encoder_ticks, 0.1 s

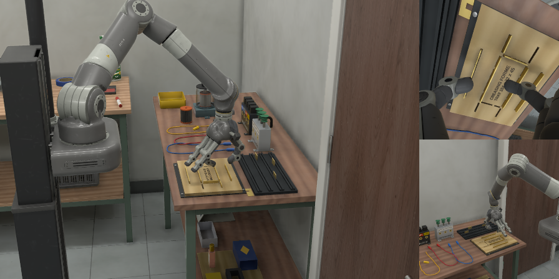R joints -60 53 -50 109 41 57 128, 534 187 56, -3 0 -100, -96 -27 3, 50, tips 0 -38 160, 30 125 157, 0 35 162, -30 122 159. Torso joints 805. Base. Camera 113 -1625 911, 19 91 -38, 98 -20 1
1365,2656,1483,3285,2513,2691,3508,50,0,-38,160,30,125,157,0,35,162,-30,122,159,805,0,0,2048

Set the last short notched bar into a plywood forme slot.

1407,2645,1506,3274,2488,2674,3407,51,0,-38,160,30,125,157,0,36,162,-30,126,156,805,0,0,2048
